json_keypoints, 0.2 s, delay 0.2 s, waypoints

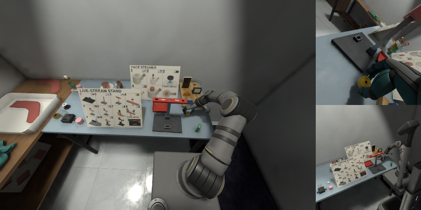R 493 -57 851, 0 0 -100, 4 100 0, 24, tips 13 20 105, 20 57 105, 5 57 105. Base. Head 2 52. Camera 16 161 1543, 62 2 -78, 4 -100 0
{"arm": {"points": [493.3, -57.1, 971.0, 492.3, -78.8, 851.0, 493.9, -34.9, 851.1], "thumb": [13.0, 20.4, 104.5], "index": [20.0, 56.8, 105.2], "middle": [5.3, 57.2, 105.2]}, "base": [0.0, 0.0, 0.000], "head": [0.039, 0.900]}

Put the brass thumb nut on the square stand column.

{"arm": {"points": [512.7, -31.9, 1064.2, 507.3, -45.2, 944.2, 517.9, -17.6, 944.3], "thumb": [14.5, 36.8, 99.8], "index": [18.8, 48.7, 103.2], "middle": [4.7, 49.2, 102.4]}, "base": [-0.3, 0.2, 0.000], "head": [0.037, 0.897]}
